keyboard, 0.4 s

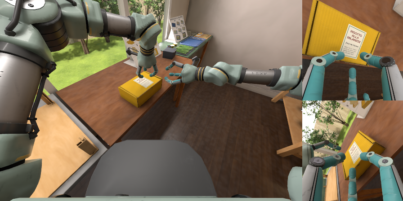R 97 299 489, -75 34 57, 27 94 -21, 40, tips 0 -28 146, 24 14 147, -24 14 146. L -29 305 507, -8 93 37, -20 -38 91, 42, tips 0 28 147, 25 -15 147, -25 -15 146. Base. Head 0 46. Camera 1218, 0 72 69, 100 0 0

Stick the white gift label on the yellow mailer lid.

L> a7 r29 s42 x1
